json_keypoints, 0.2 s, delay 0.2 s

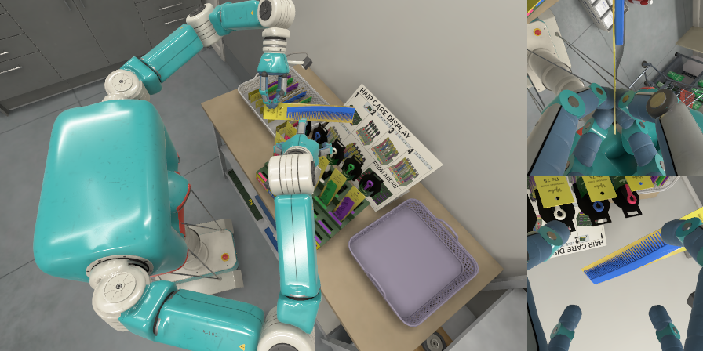R 470 -37 467, 42 64 -65, 9 68 73, 88, tips 0 -50 123, 51 0 123, 0 51 123, -50 0 123. L 431 122 450, -15 -60 -78, 61 -68 40, 0, tips 0 6 122, 6 0 122, 0 -6 122, -6 0 123. Base. Camera 276 -353 981, 14 44 -89, 97 -23 4
{"right": {"points": [419.6, -113.6, 544.3, 464.7, -73.3, 427.5, 474.4, -0.3, 506.1], "thumb": [0.0, -50.4, 122.8], "index": [50.7, 0.0, 123.2], "middle": [0.0, 50.7, 123.0], "ring": [-50.3, 0.0, 123.0]}, "left": {"points": [449.0, 194.5, 543.8, 436.9, 115.4, 453.8, 424.7, 129.0, 445.7], "thumb": [0.0, 5.8, 122.2], "index": [6.3, 0.0, 122.3], "middle": [0.0, -6.2, 122.3], "ring": [-6.0, 0.0, 122.5]}, "base": [0.0, 0.0, 0.000]}

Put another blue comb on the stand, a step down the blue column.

{"right": {"points": [454.6, -123.4, 586.1, 447.2, -63.0, 469.4, 522.7, -22.8, 535.5], "thumb": [0.0, -50.6, 122.8], "index": [51.0, 0.0, 123.2], "middle": [0.0, 51.0, 123.0], "ring": [-50.6, 0.0, 123.0]}, "left": {"points": [429.6, 150.9, 535.7, 414.3, 62.5, 455.4, 403.0, 75.8, 445.5], "thumb": [0.0, -13.2, 108.1], "index": [-22.4, 0.0, 98.3], "middle": [0.0, 21.8, 99.4], "ring": [22.4, 0.0, 98.6]}, "base": [-0.1, 0.0, 0.000]}
